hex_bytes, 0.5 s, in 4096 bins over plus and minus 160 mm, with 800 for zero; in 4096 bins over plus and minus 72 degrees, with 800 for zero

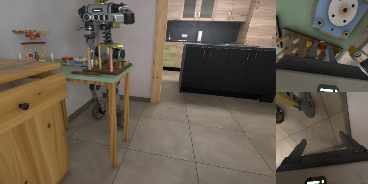R -505 562 1856, 7 100 4, -91 5 41, 110. L -356 108 1201, 1 100 0, 9 0 100, 26. Base. Camera 1032, 1 36 93, 100 -4 0

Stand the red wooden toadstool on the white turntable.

800800800800800800000D3CB558EA8097FE4EEFEE800800800
